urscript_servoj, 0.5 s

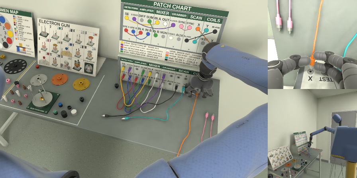R joints 104 48 -124 92 -59 2 42, 856 -423 913, 17 0 -99, -2 100 0, 5, tips 0 -15 158, 15 11 159, -15 14 161. Torso joints 752. Base. Camera 24 -310 1843, 63 19 -75, 29 -96 0
servoj([1.8204, 0.8432, -2.1704, 1.6050, -1.0262, 0.0311, 0.7343])
rq_move(247)
set_thumb([0.000, -0.015, 0.158])
set_index([0.015, 0.011, 0.159])
set_middle([-0.015, 0.014, 0.161])
set_torso([0.752])
set_base([0.000, 0.000, 0.0000])

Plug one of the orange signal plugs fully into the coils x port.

servoj([1.8186, 0.8423, -2.1708, 1.6004, -1.0250, 0.0326, 0.7313])
rq_move(255)
set_thumb([0.000, -0.010, 0.156])
set_index([0.015, 0.009, 0.158])
set_middle([-0.015, 0.010, 0.158])
set_base([0.000, 0.000, -0.0005])
